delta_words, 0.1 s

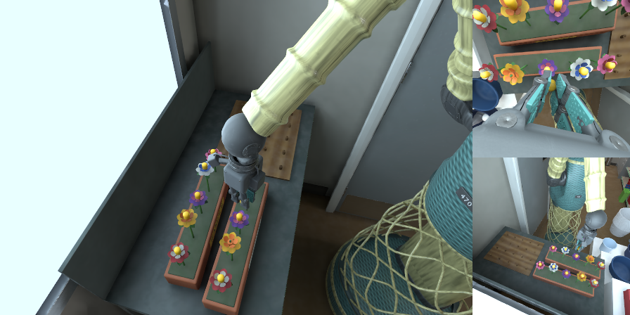R 7 632 384, 0 100 1, 60 -1 80, 12. Base. Camera 912, -1 78 63, 100 2 0

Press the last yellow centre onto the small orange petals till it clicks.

R left 17 near 42 tipaway 0 close 12 B500500500
